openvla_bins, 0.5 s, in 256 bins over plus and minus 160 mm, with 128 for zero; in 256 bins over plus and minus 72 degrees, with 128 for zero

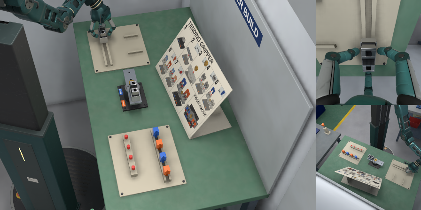R -265 -352 2141, -3 60 80, -96 -25 15, 52, tips 0 -34 152, 30 17 153, -30 17 153. Base. Camera 1548, 2 -60 -80

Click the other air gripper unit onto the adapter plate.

128 128 128 128 128 128 44 128 134 129 124 126 128 135 124 128 128 128 128
